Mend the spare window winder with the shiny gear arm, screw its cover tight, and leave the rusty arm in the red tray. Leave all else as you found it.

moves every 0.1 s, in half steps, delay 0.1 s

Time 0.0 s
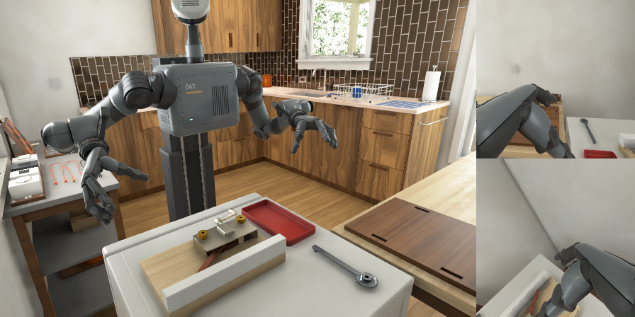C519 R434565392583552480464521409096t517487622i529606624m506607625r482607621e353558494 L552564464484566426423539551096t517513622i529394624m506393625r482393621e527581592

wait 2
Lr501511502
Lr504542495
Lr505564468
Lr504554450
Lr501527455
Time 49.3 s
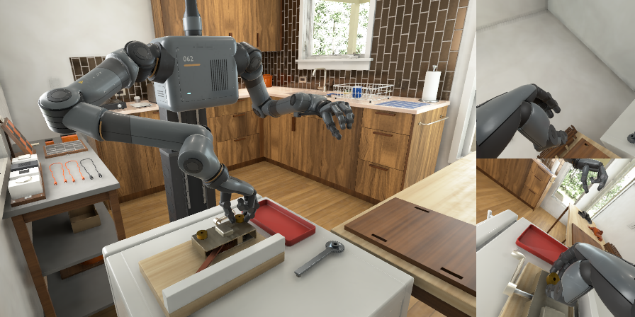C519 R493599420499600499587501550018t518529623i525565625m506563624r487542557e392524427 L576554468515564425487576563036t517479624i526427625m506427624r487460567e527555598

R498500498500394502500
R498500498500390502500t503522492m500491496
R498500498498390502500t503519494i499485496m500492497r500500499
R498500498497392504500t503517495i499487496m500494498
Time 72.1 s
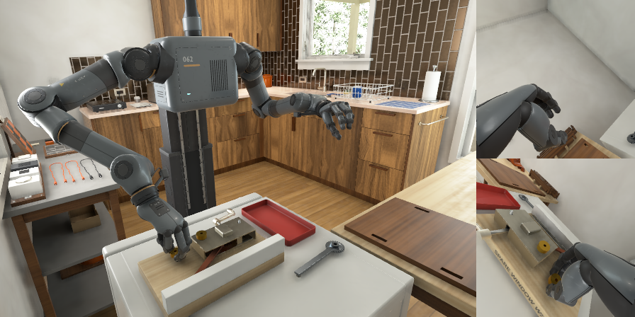C519 R454607396500600500578500438016t517530623i525563624m506564624r486543556e362525450 L576554468515565425487576563036t517479624i526427625m506427624r487460567e527555598

R500500500t502521493i499491497m500488495
Rt502520493
Rt501513496i500494498m500492497
R500500500500498500500t500503499i500499499m500498499
Rt500499500i500501500m500501500
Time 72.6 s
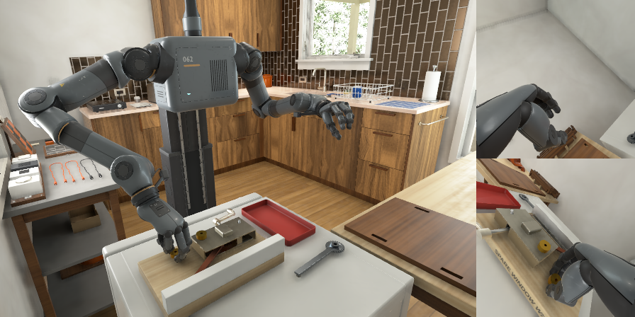C519 R454608396500600500578500438017t517530623i525563624m506564624r486543556e362525451 L576554468515565425487576563036t517479624i526427625m506427624r487460567e527555598

R500498500500496500500t500499500i500502500m500501500
R500494502t500499500i500502500m500502500
R500486502500498500500t500498500i500502500m500502500
R500476500t500493500i501506500m500507500r500499502
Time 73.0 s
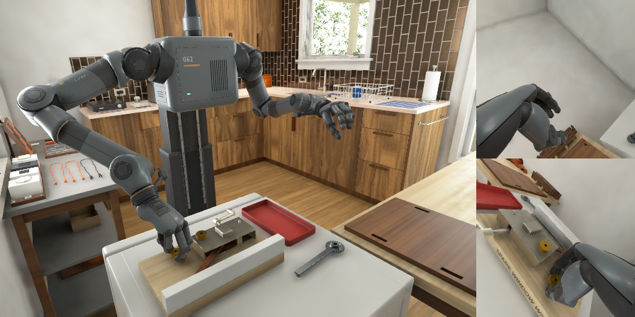C519 R454607396500600500580500439022t517527623i525565624m506566625r486543556e362524450 L576554468515565425487576563036t517479624i526427625m506427624r487460567e527555598

R500458500t500492500i501507501m500507500r500498506
R504446503502502500500t500494500m500505500r500497507
R514442509502508500500t500498500i500503500r500498506
R527448518500518500500r500500505
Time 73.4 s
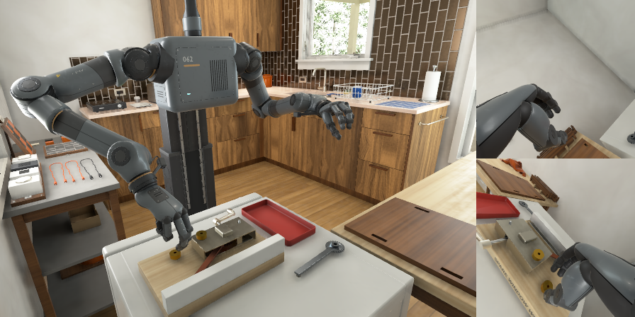C519 R455596397500600500578500437036t517520623i526572625m506573625r487540563e360516448 L575554468515565425487576563036t517479624i526427625m506427624r487460567e527555598

R540466525500528500500
R548482526500536500500
R548496524500536500500r500500501e534574503
R541506521500528500500
